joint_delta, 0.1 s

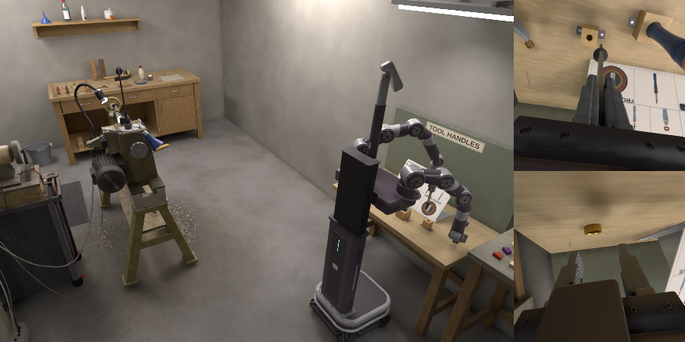R joints 30 93 25 59 129 53 3, 521 -294 57, 77 28 -57, -34 94 0, 48. L joints -32 50 13 83 -7 28 37, 479 -58 286, 12 -1 -99, 1 100 -1, 10. Torso joints 846. Base. Camera -1439 -1228 1524, 42 76 -49, 88 -48 0

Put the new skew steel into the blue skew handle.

R500500500500501500499500 L521414502565508522472490 B500500500
